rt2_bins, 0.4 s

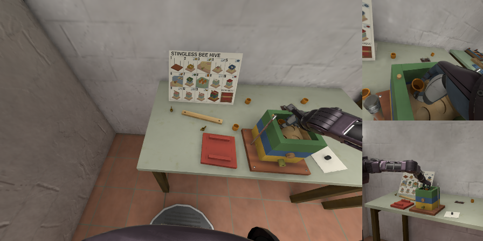R 501 -393 177, 21 22 -95, 72 -70 0, 13, tips 13 21 104, 13 57 105, 5 36 57, -8 35 51, -18 34 46. Base. Camera 125 3 648, 60 5 -80, 8 -100 0

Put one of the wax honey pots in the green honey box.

0 129 128 127 128 128 126 255 128 128 128 128 128 128 128 128 128 128 128 128 128 128 128 128 128 128
